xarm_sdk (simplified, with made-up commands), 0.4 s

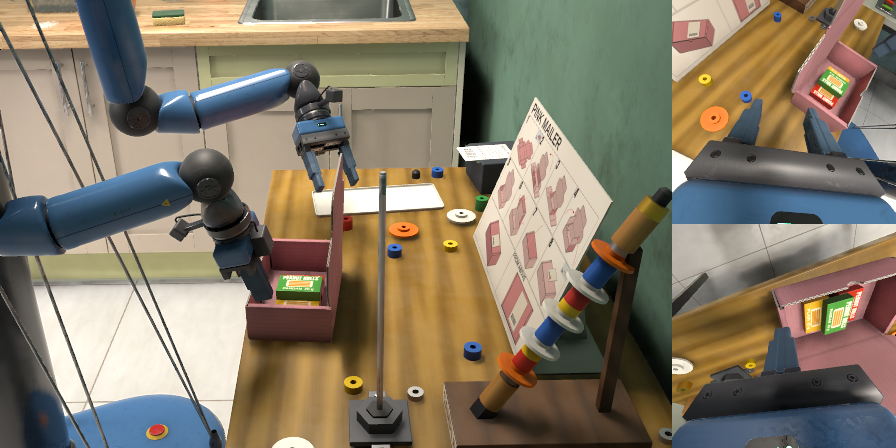R 393 -105 98, 26 17 -95, 0 98 17, 0. L 483 208 142, 36 -67 -65, -88 -48 2, 59. Base. Camera 600 -1089 753, -8 88 -48, 100 8 -2
right.set_servo_cartesian([393.4, -105.0, 98.1, 169.7, 14.7, 177.1])
right.set_gripper_position(0)
left.set_servo_cartesian([483.3, 207.9, 141.7, 178.6, -49.2, -60.2])
left.set_gripper_position(532)
base.move(0.0, 0.0, 0.0)

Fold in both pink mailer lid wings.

right.set_servo_cartesian([393.3, -105.2, 98.1, 169.7, 14.7, 177.1])
left.set_servo_cartesian([488.1, 211.5, 142.4, 178.2, -49.5, -58.8])
base.move(0.1, 0.0, 0.0)
